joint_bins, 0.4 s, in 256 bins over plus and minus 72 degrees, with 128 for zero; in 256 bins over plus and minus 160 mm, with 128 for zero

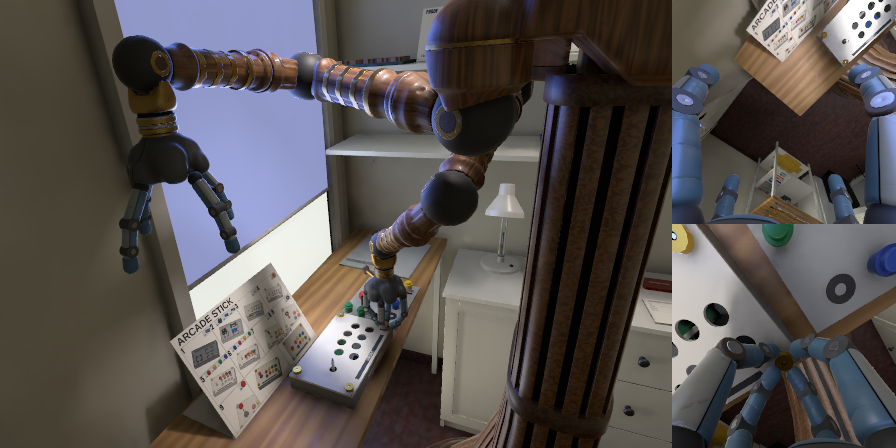R joints -87 72 141 114 -45 -57 120, 368 -57 919, 0 0 -100, -98 -17 0, 24, tips 0 -21 179, 25 -2 179, -3 22 178, -20 2 177. L joints -27 98 80 118 -102 -95 -2, 526 488 1450, 0 0 -100, 0 -100 0, 195, tips 0 110 179, 110 0 179, 0 -110 179, -110 0 179. Torso joints 643. Base. Camera -27 914 1722, 45 -80 -39, -88 -47 -7

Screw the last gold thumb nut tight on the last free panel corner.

112 114 119 127 132 112 75 44 128 126 128 127 129 128 130 130 129 124 127 130 128 128 128 128 128 128 128 255 128 128 128 128 128 128 128 128 128 128 128 128 129 128 128 128
